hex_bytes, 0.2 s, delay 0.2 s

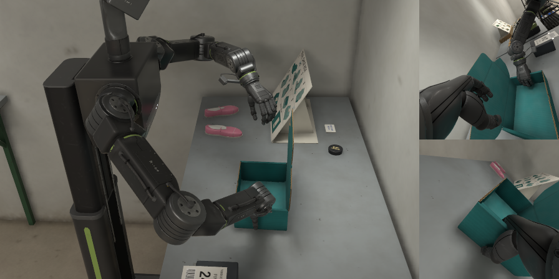R 97 976 1058, 0 100 -4, 14 4 99, 4, tips 12 30 103, 17 47 104, 3 48 103, -10 48 101, -23 48 92. L 127 731 1281, 9 98 -15, -53 17 83, 37, tips 12 -15 104, 18 -64 105, 4 -64 105, -10 -64 102, -24 -65 91. Base. Camera 990, -2 53 85, 100 5 0

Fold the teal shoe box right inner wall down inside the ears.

800800800800800800FFF80080080080080080080080080080080080080080080082B6277949DD83F5FC8C8800800800800800800800800800800800800800800800800800800
